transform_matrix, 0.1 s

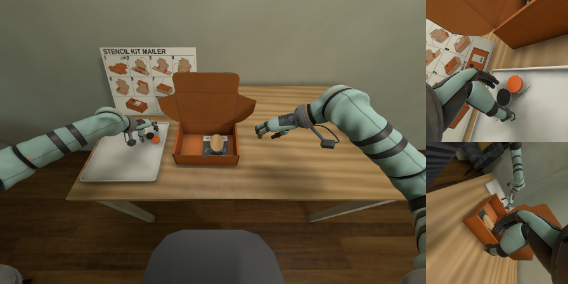R 452 -180 945, 26 6 -96, 7 99 8, 30, tips 13 18 104, 18 61 105, 3 61 105. L 561 282 813, 8 11 -99, -82 57 0, 66, tips 13 0 105, 18 -78 106, 3 -78 105. Base. Head 0 46. Camera 150 0 1336, 58 0 -82, 0 -100 0
right matrix: -0.963 0.066 0.261 0.452 0.085 0.994 0.062 -0.180 -0.255 0.082 -0.963 0.945; gripper: 0.030; thumb: 0.013 0.018 0.104; index: 0.018 0.061 0.105; middle: 0.003 0.061 0.105
left matrix: -0.562 -0.823 0.079 0.561 -0.816 0.568 0.110 0.282 -0.135 -0.002 -0.991 0.813; gripper: 0.066; thumb: 0.013 0.000 0.105; index: 0.018 -0.078 0.106; middle: 0.003 -0.078 0.105
base: 0.000 0.000 0.000
head: -0.001 0.803

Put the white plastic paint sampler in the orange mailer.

right matrix: -0.963 0.066 0.262 0.452 0.085 0.994 0.063 -0.180 -0.256 0.083 -0.963 0.945; gripper: 0.031; middle: 0.004 0.060 0.105
left matrix: -0.560 -0.824 0.079 0.562 -0.817 0.566 0.111 0.282 -0.137 -0.002 -0.991 0.800; gripper: 0.057; thumb: 0.013 -0.002 0.105; index: 0.018 -0.077 0.106; middle: 0.003 -0.077 0.105
